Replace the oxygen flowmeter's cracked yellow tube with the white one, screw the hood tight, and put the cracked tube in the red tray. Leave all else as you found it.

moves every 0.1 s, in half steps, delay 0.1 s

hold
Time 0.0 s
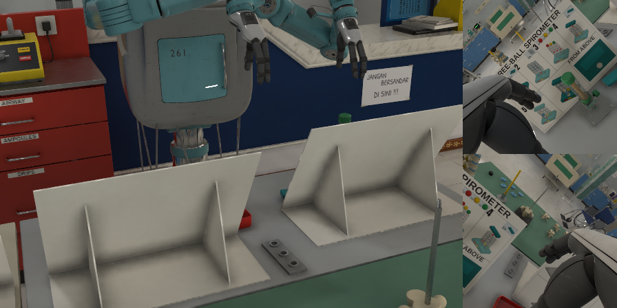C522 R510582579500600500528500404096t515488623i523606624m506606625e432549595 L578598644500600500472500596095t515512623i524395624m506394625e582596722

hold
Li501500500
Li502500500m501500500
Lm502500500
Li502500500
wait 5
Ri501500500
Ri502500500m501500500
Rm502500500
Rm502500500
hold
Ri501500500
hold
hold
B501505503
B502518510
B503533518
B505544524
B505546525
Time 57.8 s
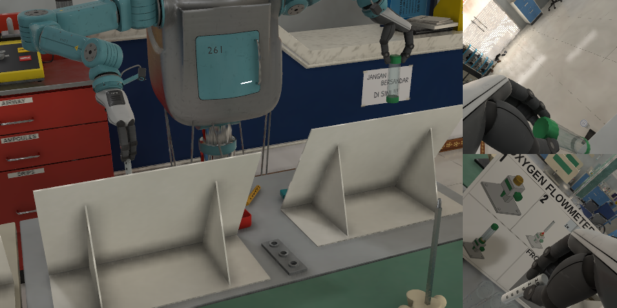C522 R442615541500600498536498407007t515535625i524557625m507557626e378560613 L605588628500600500404500472024t515473624i524434625m506434625e606521686

R610500555500480500500
R610500555500480500500
R610502555500480500500
R610502555501480498500
R610502555501480498500e567504459
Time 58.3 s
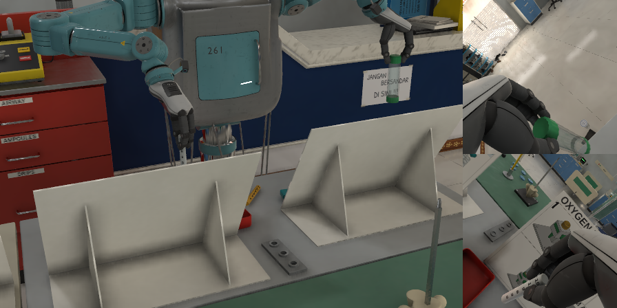C522 R470615556500600498552498415007t515535625i524557625m507557626e389561603 L605588628500600500404500472024t515473624i524434625m506434625e606521686

R610500555500480500500e573500459
R610500555500480500500e581502462
R610500555500480500500
R609500552500480500500
R608500554498480499500m500496498
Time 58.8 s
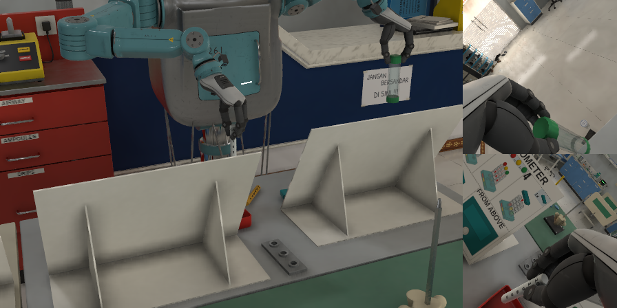C522 R499615571501600498567498425007t515535625i524557625m507557626e409562594 L605588628500600500404500472024t515473624i524434625m506434625e606521686

R610502555499480497500e598504484
R610502555501480498500
R610500555500480500500
R610500555500480500500
R610500555498480499500e603500511
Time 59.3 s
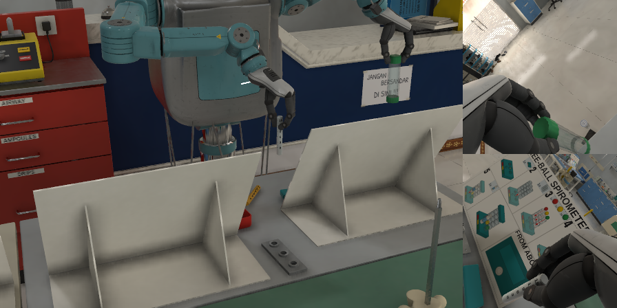C522 R528615585501600498579498439007t515535625i524557625m507557626e435564590 L605588628500600500404500472024t515473624i524434625m506434625e606521686

R610500555499480497500e602498519
R610500555499480497500e599502527
R604502552501482498500e600504534
R597504548500482500500
R576516537498486499500 L500498500
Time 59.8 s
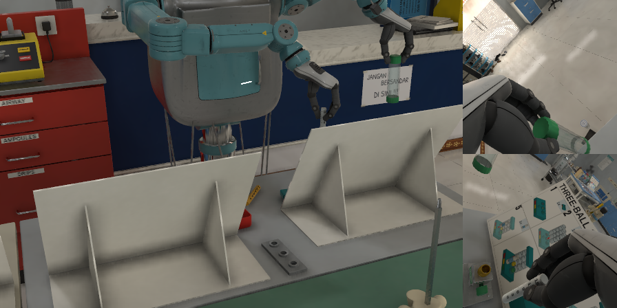C522 R554616598502600498588498452007t515535625i524557625m507557626e462564596 L605588628500600500404500472024t515473624i524434625m506434625e606521686

R554530527499492497500
R528540515499496497500
R515542506
R506528502
hold
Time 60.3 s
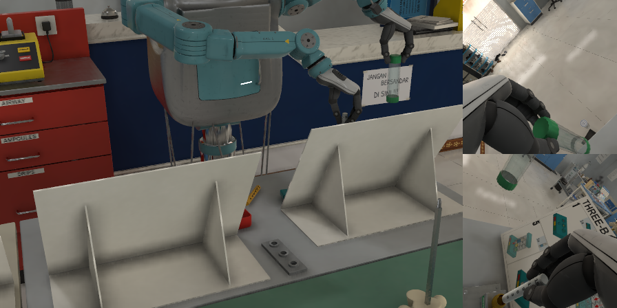C522 R569623606502600498592497460007t515535625i524557625m507557626e474569604 L605588628500600500404500472024t515473624i524434625m506434625e606521686

hold
hold
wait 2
R499502497
R497504497
hold
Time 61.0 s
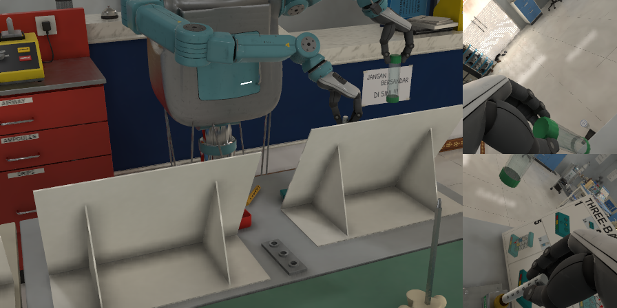C522 R569625606502600498592497460007t515535625i524557625m507557626e474570604 L605588628500600500404500472024t515473624i524434625m506434625e607521686

R500504500
R499506502
R499512502
R500514500e500518504
R500514500e500524506
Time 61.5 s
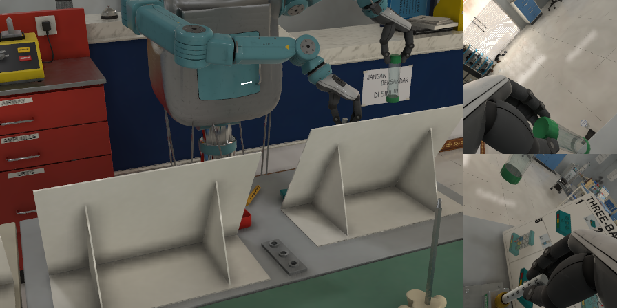C522 R569626606502600498592497460007t515535625i524557625m507557626e473571604 L605588628500600500404500472024t515473624i524434625m506434625e607521686

R500514500
R500514500
R500508500
hold
hold
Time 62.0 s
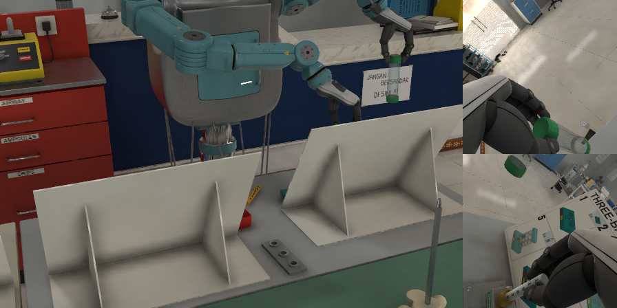C522 R569630606502600498592497460007t515535625i524557625m507557626e473575605 L605588628500600500404500472024t515473624i524434625m506434625e606521686

R500502500
hold
Rt500502500i500499500m500498500
Rt500500501i500501500m500500501
R500500500500502500500t500499500m500501500
Rt500499500i500502500m500502500
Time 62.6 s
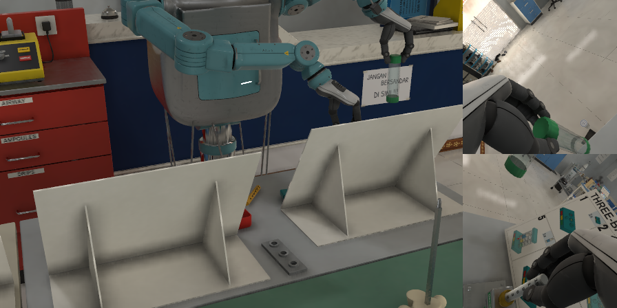C522 R569630606502600498592497460008t515534625i524557626m507557626e473575605 L605588628500600500404500472024t515473624i524434625m506434625e606521686

R500488500t500498499i500503500m500503499
R500466500t500497500i500503500m500503500
R493444497t500492500i500508500m500509500
R479432494500498500500t500488500i500513500m500513500
R449446487501498503500t500484499i500517500m500517499 L489500494
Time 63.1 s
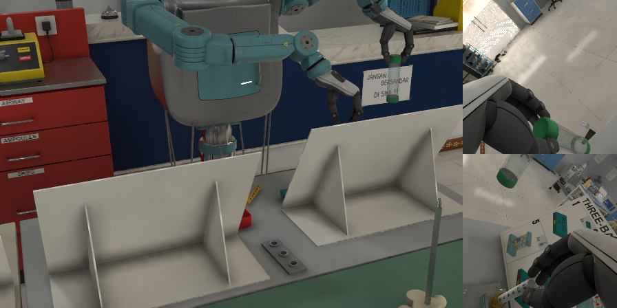C522 R568622606502600498592497460020t515529625i524564625m507564626e473572604 L605588628500600500404500472024t515473624i524434625m506434625e606521686

R419478478501498503500i500512500 L471500480
R397504472502498501500e403498457 L447500465
R392512469502496501500 L425498450
R391512471 L411500442e442486422
R391514471501498503500 L406500438501500503500e433490419
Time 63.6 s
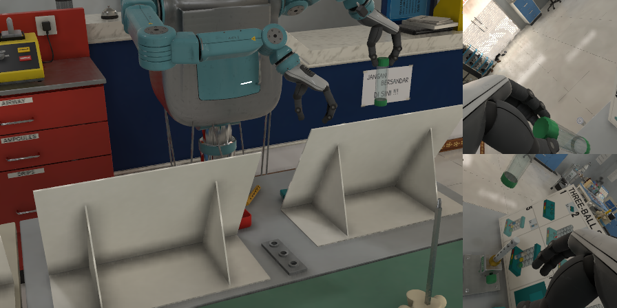C522 R548618600502600498592497462048t515515624i524578626m507578625e453569594 L595588621500600500404500472024t515473624i524434625m506434625e601520677

R391514471503496503500 L408500444
R391514471 L417500453
R395514473 L434510466
R403512474501498503500 L451530477
R421510478e422488513 L471552487
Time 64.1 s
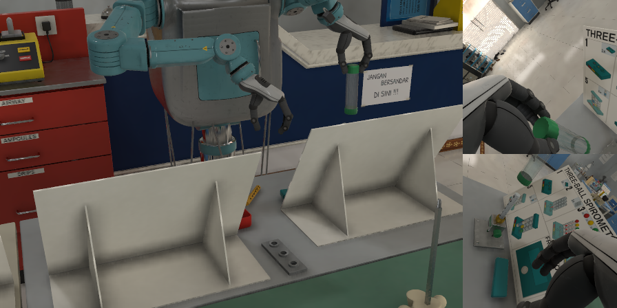C522 R517621592501600499593499464048t515515624i524578626m507578625e424571592 L572589607499600501404500472024t515473624i524434625m506434625e586519659

R442508484502498501500 L489570494
R465504491 L500578500
R485502494 L501582503e499536480
L500574500
L500558500
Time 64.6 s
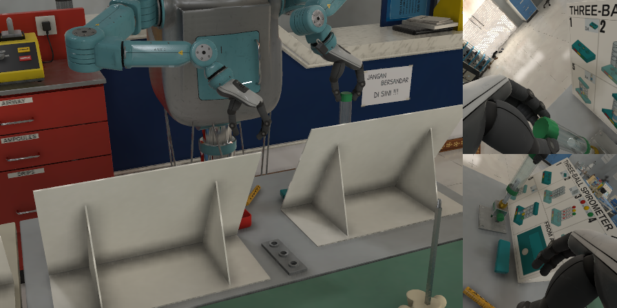C522 R506623589500600500594500465048t515515624i524578626m507578625e410569594 L569608606499600501404499472024t515473624i524434625m506434625e583528652

L500538500
hold
L500504500
hold
hold
L499500502
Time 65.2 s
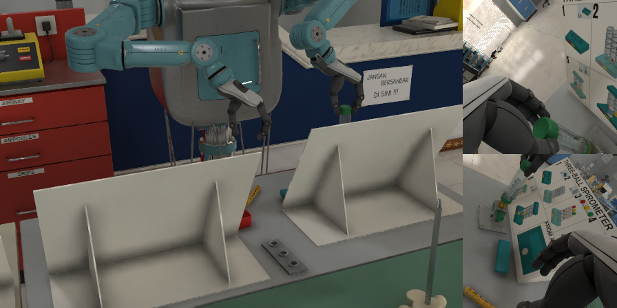C522 R506623589500600500594500465048t515515624i524578626m507578625e410569594 L569615606499600501404499472024t515473624i524434625m506434625e583533649

L499504502
L499510502
L500518500
L500520500
L500520500
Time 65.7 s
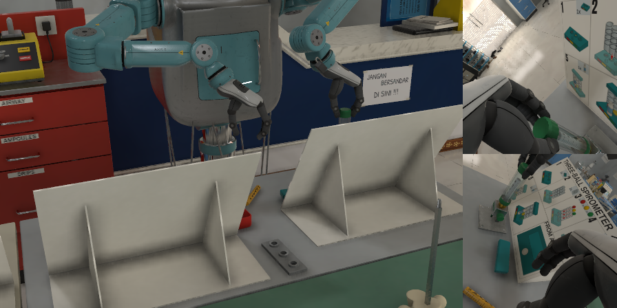C522 R506623589500600500594500465048t515515624i524578626m507578625e410569594 L569617606499600501404499472024t515473624i524434625m506434625e583534649

L500512500
hold
hold
L500502500500506500500
L500502500498516499500
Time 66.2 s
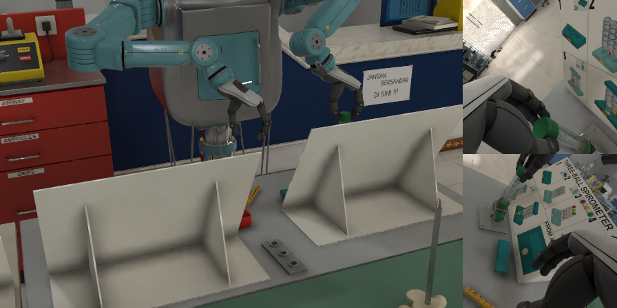C522 R506623589500600500594500465048t515515624i524578626m507578625e410569594 L569620606499600501404499472023t515473624i524434625m506434625e583535648

L499502502499532497500e519502512
L500502500498550499500
L502502501500578500500e549506534
L502502501500600500500
L500502500500612500500e574504565
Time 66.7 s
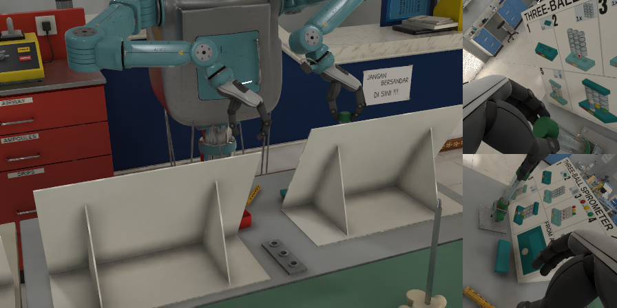C522 R506623589500600500594500465048t515515624i524578626m507578625e410569594 L569620606500600500402500518023t516473624i524434625m506434625e589535652

L500502500500616500500e582518578
L500502500499616502500e587532593
L498502499499616502500e579544596
L498502499498614499500
L497502501498610499500
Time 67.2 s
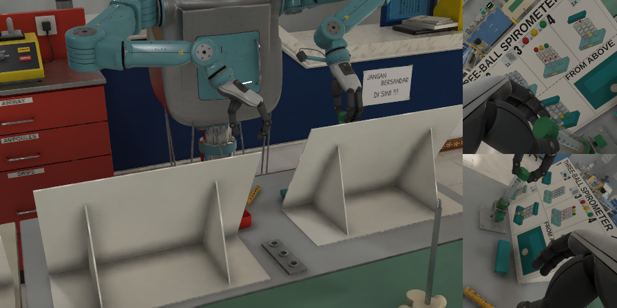C522 R506623589500600500594500465048t515515624i524578626m507578625e410569594 L569620606500600501455499589023t516473624i524434625m506434625e608541673

L499502502499590502500
L499502502499568502500e502480518
L497502501499556502500
L497502501500552500500e491476495
R499500502 L500500500500552500500e502506501
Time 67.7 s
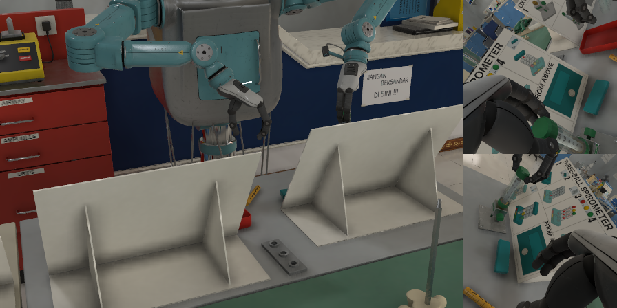C522 R506623588500600500594500465048t515515624i524578626m507578625e410569594 L569620606500600500528500596023t515473624i524434625m506434625e612538683

L500500500500552500500
L500500500500554500500
L498500499500554500500
L500502500500560500500
L499500502500576500500
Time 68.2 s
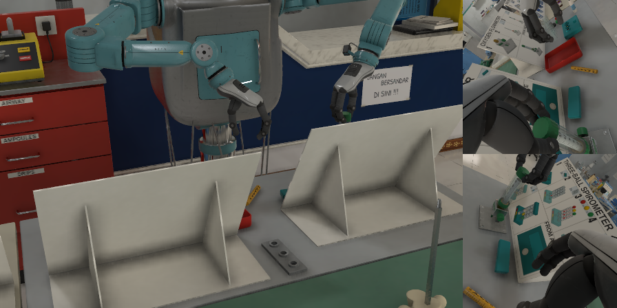C522 R506623589500600500594500465048t515515624i524578626m507578625e410569594 L570620606500600501572499570023t515473624i524434625m506434625e614545683

L499500502500592500500
L500502500499604502500e468534432
R500500500 L499500502499612502500
L499500502500616500500
L499500502501616498500e429508411
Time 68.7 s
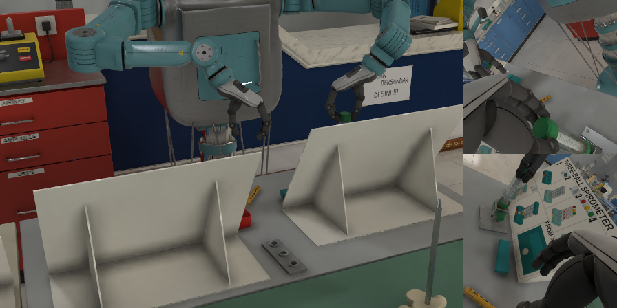C522 R506623589500600500594500465048t515515624i524578626m507578625e410569594 L569620606499600500599501489023t515473624i524434625m506434625e608555669

L499500502499614497500
L499500502499614497500
L499500502501616498500e430494443
L500500500501610498500
L502500501501574496500
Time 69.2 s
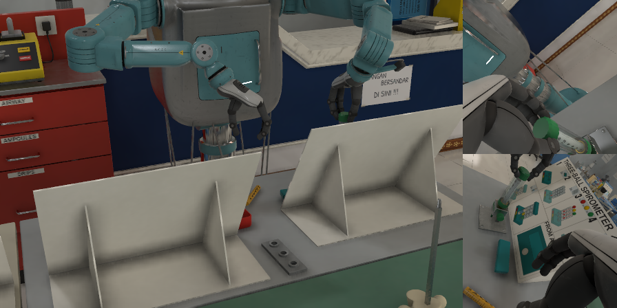C522 R506623589500600500594500465048t515515624i524578626m507578625e410569594 L569620606499600500542500409023t516473624i523434624m506435625e590557650

L502500501500532496500t499485496i499507498
hold
hold
hold
L502500501501498498500t499492498i499504499m500503499
L502500501500494500500t500499500i500501500m500501500
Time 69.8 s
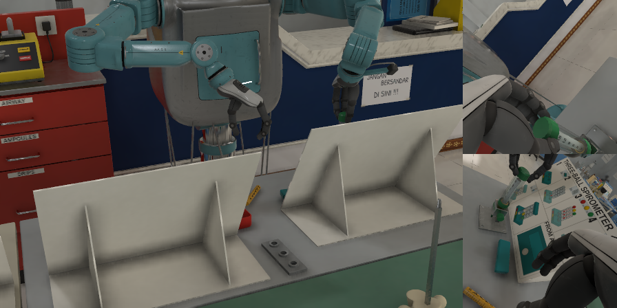C522 R506623589500600500594500465048t515515624i524578626m507578625e410569594 L569620606499600500520500402023t516473624i524434624m506435625e586556647

L502500501498490499500t500501500i500499500m500499500
L502500501499484497500t500501500i500498500m500498500
L502500501499470497500t500501500i500497500m500497500
L502500501500450500500t501502500i500497500m500497500e522498515
L502500501500422500500t501507500i500492501m500492500
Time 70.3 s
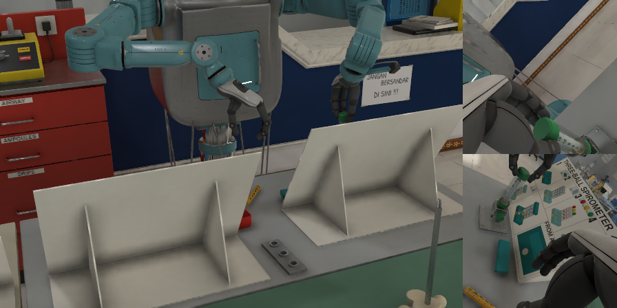C522 R506623589500600500594500465048t515515624i524578626m507578625e410569594 L569620606500600500532500405028t515476625i524432625m506433625e587557648

L502500501500400500500t500508500i500494501
L500500500500388500500t500505500m500494500e570500563
L500500500500386500500t499501500
L500500500500386500500i500499500e570486585
L500500500499386502500
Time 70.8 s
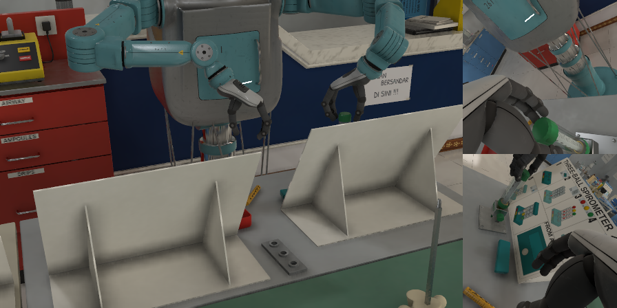C522 R506623589500600500594500465048t515515624i524578626m507578625e410569594 L569620606501600500593499464043t515483625i524425626m506424625e602557661

L502498501497386501500e555474592
L500498500498388499500
L500498500497404501500
L498500499499424502500e512460537
L498500499499434502500
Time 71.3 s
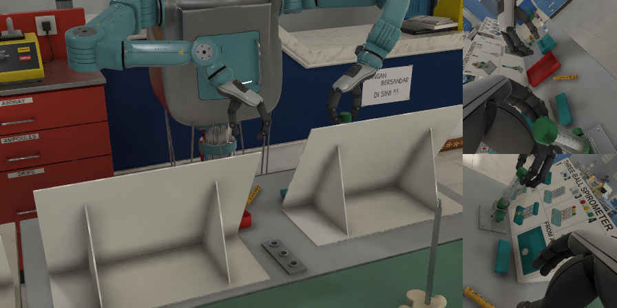C522 R506623589500600500594500465048t515515624i524578626m507578625e410569594 L570620606501600500582499558043t515482625i524424626m506424625e614550681

L497498501500436500500
L499498504500440500500e497470507
L499500502499444502500e506508511
L501502498499444502500e512532509
Re500502500 L501500498500436500500e507542503
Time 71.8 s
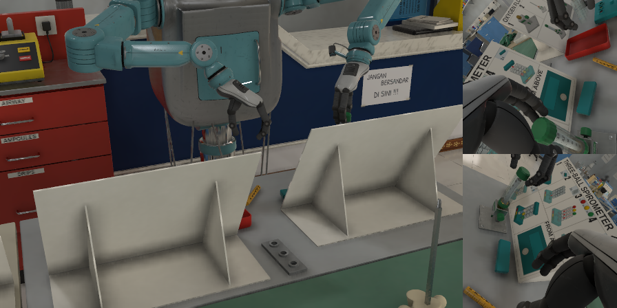C522 R506623589500600500594500465048t515515624i524578626m507578625e410569594 L569620607500600501539499592043t515482625i524424626m506424625e614542685

L501500498500418500500
L501496496498404499500
L501498498498394499500
L501500498500388500500e455506415
L501500498500384500500
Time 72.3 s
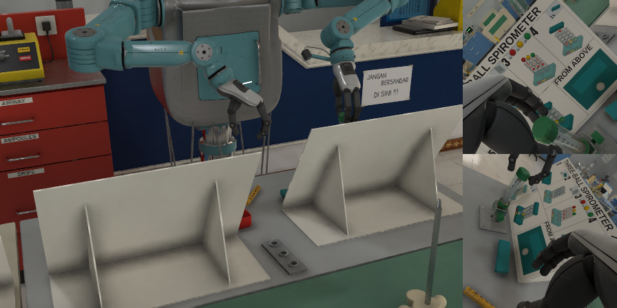C522 R506623589500600500594500465048t515515624i524578626m507578625e410569594 L569620607500600500466500594043t515482625i524424626m506424625e612550678

L499500497500384500500
L500502500501384498500e434516415
L499502502503386499500e432500425
L497502501503386499500e429472434
L498500499502386501500e426460442
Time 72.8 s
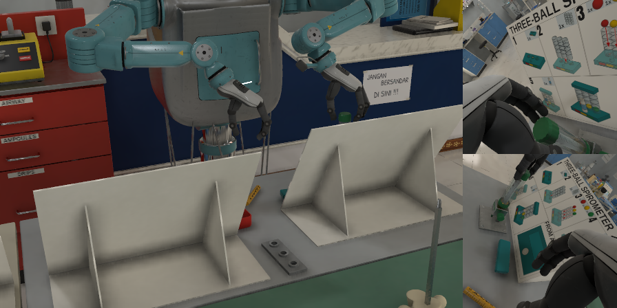C522 R506623589500600500594500465048t515515624i524578626m507578625e410569594 L570620606500600500402500518043t515482625i524424626m506424625e598552657

L500498500501384498500e432460455
L500498500501396498500e446472469
L501498498500436500500
L500500500
hold
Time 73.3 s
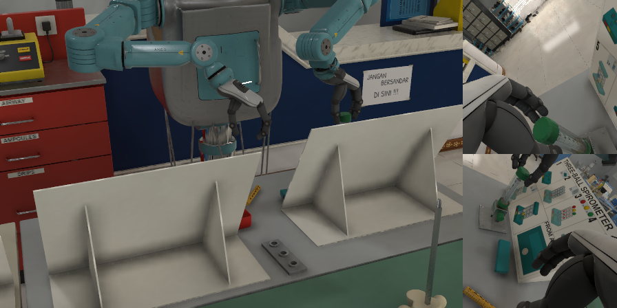C522 R506623589500600500594500465048t515515624i524578626m507578625e410569594 L569620606500600500422500437043t515482625i524424626m506424625e583545646

hold
L500500500500500500500t500499500i500501500
Lt500493500i500507500m500506500
Lt500488500i500512500m500512500
Lt500492500i500508500m500509500
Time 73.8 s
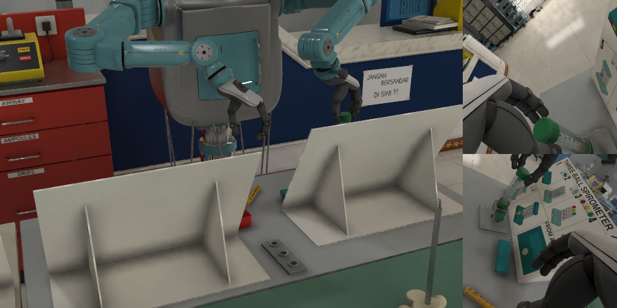C522 R506623589500600500594500465048t515515624i524578626m507578625e410569594 L569620607500600500425500434036t515479625i524428626m506427625e583545646

Lt500494499i500503499m500502499
Lt501491497i499502498m500500498
L500500500t501485496i499506498m500503498
hold
Lt501486497i499507499m500505499
L502498501500504500500t501485496i499508498m500505499
L502498501500508500500
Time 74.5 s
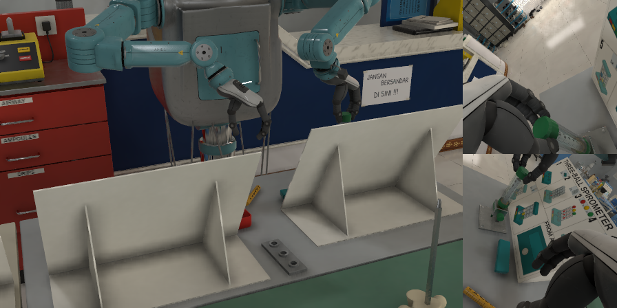C522 R506623589500600500594500465048t515515624i524578626m507578625e410569594 L569620606500600500425500434024t515473624i524433625m506434624e583545646

L502500501500520500500
L502500501500538500500
L502498501500564500500
L502498501500588500500e525466524
L500500500498602499500
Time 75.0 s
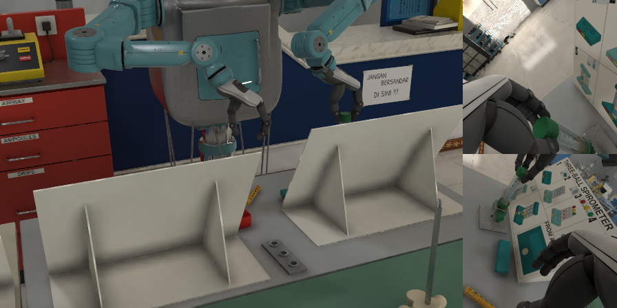C522 R506623589500600500594500465048t515515624i524578626m507578625e410569594 L569620606500600500406500465024t515473624i524434625m506434624e585543648

L500500500498606499500
L500498500500606500500e546472548
L500498500502606501500e557486558
L500498500499606502500e571512572
L500498500499606502500e581530586
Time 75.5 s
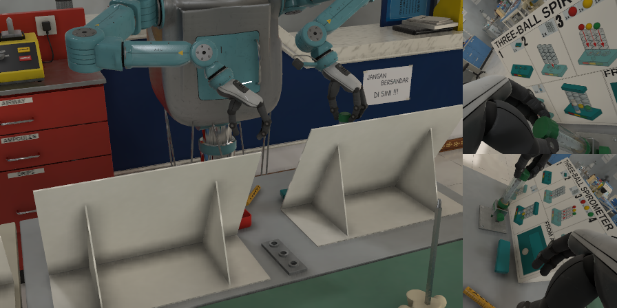C522 R506623589500600500594500465048t515515624i524578626m507578625e410569594 L569620606500600501412500548024t515473624i524433625m506434624e596536659

L500498500499606502500e571536589
L498498499500606500500
L498498499498602499500
L497498501500594500500m500506498
L497500501500586500500
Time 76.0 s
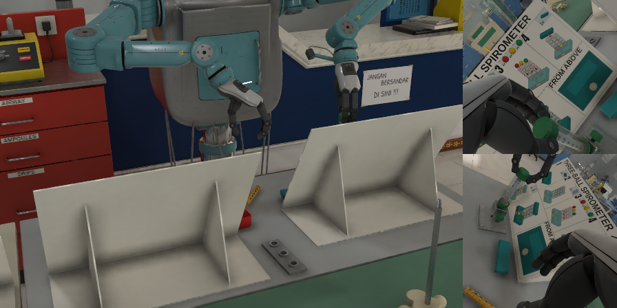C522 R506623589500600500594500465048t515515624i524578626m507578625e410569594 L570620607500600500496500600024t515472624i524433625m506433624e612542680

L497498501499572502500
L497498501499560502500e497488501
L498498499500554500500e506520502
L498498499500554500500t502488497i499506499m500505498
L498498499500560500500t502487497i499507499m500506498
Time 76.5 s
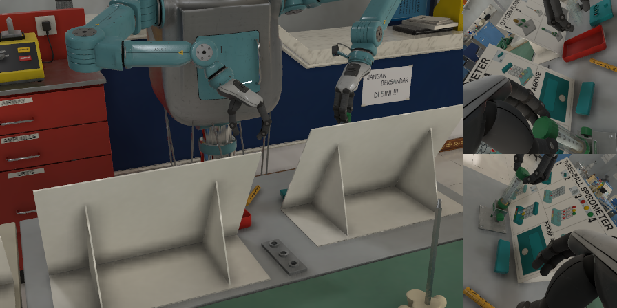C522 R506623589500600500594500465048t515515624i524578626m507578625e410569594 L570620606500600500552500586024t515472624i524433625m506433625e613540684

L497498501500568500500t502491498i499505499m500504498
L497498501500572500500
L497498501500586500500t501489497i499506498
L499498502500598500500t501487496m500505498e472530438
L499498502500606500500t501485496i499508498m500506498
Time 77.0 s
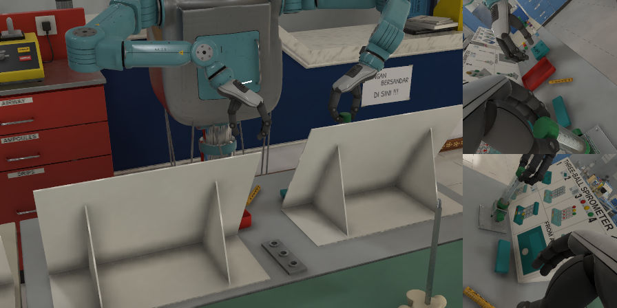C522 R506623589500600500594500465048t515515624i524578626m507578625e410569594 L570620606500600500594500535024t515473624i523433625m506434624e613553679

L497498501500608500500
L499498502500608500500e439510419
L499498502500606500500
L499498502499606497500e431498429
L499498502499608497500
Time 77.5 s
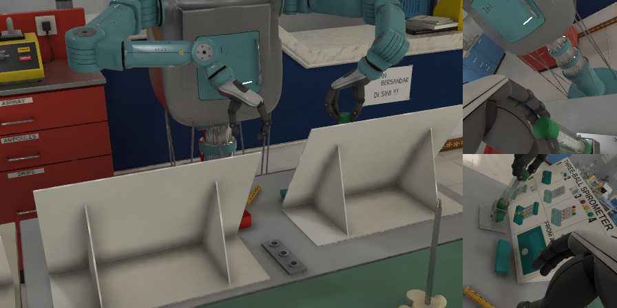C522 R506623589500600500594500465048t515515624i524578626m507578625e410569594 L569620606499600500583501444024t515473624i523434625m506434624e600557658

L501498503499608497500
L501498503501600496500e448490461
L501498503501564496500
L502496501499526497500
L502498501499506497500
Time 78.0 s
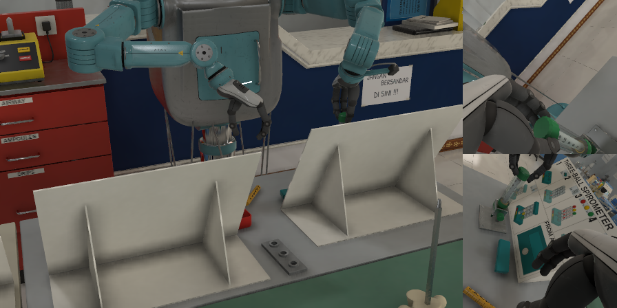C522 R506623589500600500594500465048t515515624i524578626m507578625e410569594 L569620606499600501522501403024t516473624i524434625m506434624e586557647

hold
hold
L501498503500498500500t499492498i500503499m500503499
L501498503500494500500t500501500i500501500m500501500
L502498501500490500500i500499500m500499500
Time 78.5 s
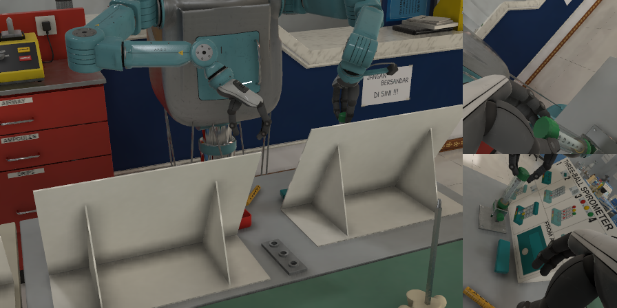C522 R506623589500600500594500465048t515515624i524578626m507578625e410569594 L569620606499600500521500402024t516474624i524433625m506434624e586556647

L502498501500486500500t500501500i500498500m500498500
L502498501500470500500t500501500i500497500m500497500
L500500500501450498500t501502500i500497500m500497500
L502500501501422498500t500507500i500493500m500493500e540502530
L500500500498400499500t500508500
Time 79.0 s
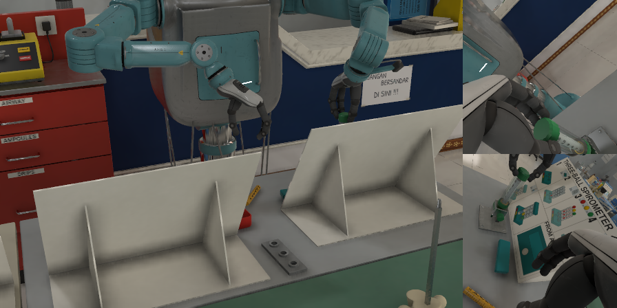C522 R506623589500600500594500465048t515515624i524578626m507578625e410569594 L569620606500600500548500412031t516477625i524430625m507431625e589557649

L502500501498388499500t499505500m500495501e573494566
L499500502499386502500i500498500
L500498500499386502500t500499500e570488585
L500500500499386502500m500499500
L500500500499384502500e554476589
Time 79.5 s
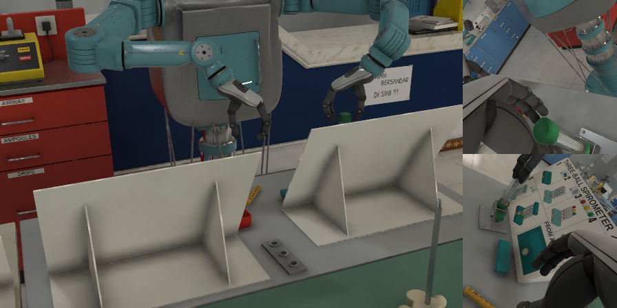C522 R506623589500600500594500465048t515515624i524578626m507578625e410569594 L569620606501600500599499483043t515483625i524425625m507425625e605556666

L499500502499388502500
L499498502497404501500
L497498501497422501500e512460537
L498500499500432500500
L500500500502436501500
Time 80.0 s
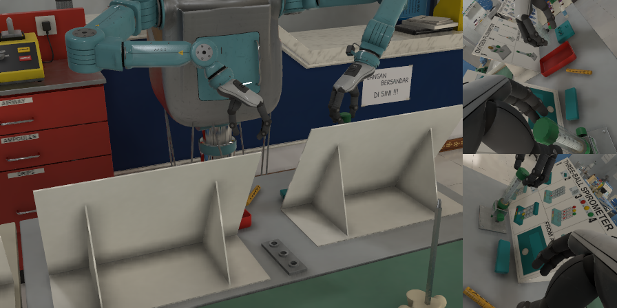C522 R506623589500600500594500465048t515515624i524578626m507578625e410570594 L569620606501600500569500572042t515482625i524424625m507424625e614548683

L497498501499440502500e499476508
L497500501499442502500e508512512
Re499500502 L500500500500442500500e509536510
L503502499500428500500e506550500
L503500497500408500500
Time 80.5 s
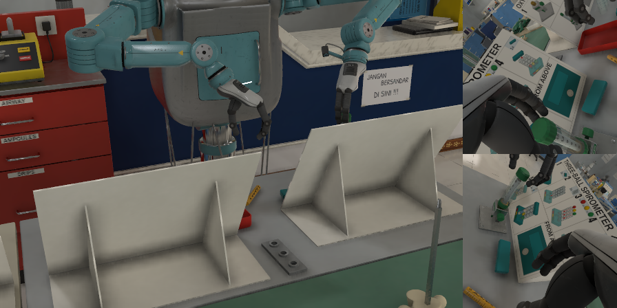C522 R506623589500600500594500465048t515515624i524578626m507578625e410570594 L569620607500600501522499597042t515482625i524424625m507424625e615545685

L501498498498394499500
L500498496498388499500
L499500497498384499500e453510409
L501500498500384500500e442502405
L500498500501384498500e434502409
